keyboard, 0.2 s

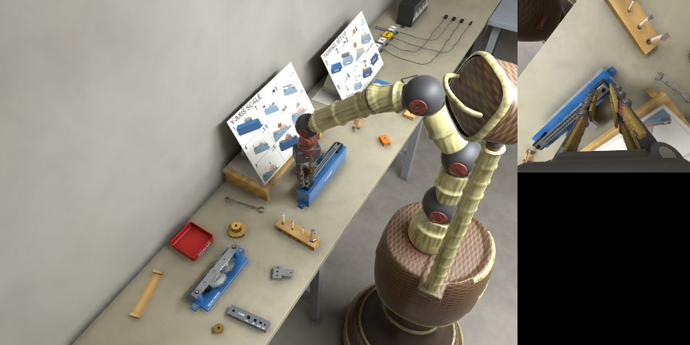R 89 1348 1148, -1 100 1, -97 -1 -24, 26. Base. Camera 1472, -5 75 66, 100 7 0

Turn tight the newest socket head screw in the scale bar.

> a2 r1 s1 q25 l1
